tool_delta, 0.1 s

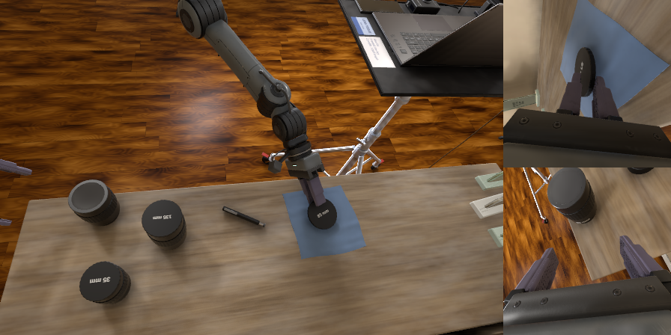R -427 549 230, 62 77 10, -10 20 -97, 94. L 238 637 293, 43 57 -70, -30 82 49, 21. Camera 1515, 9 86 51, 99 -10 0

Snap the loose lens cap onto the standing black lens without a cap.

R500500500 L500508485500500503500
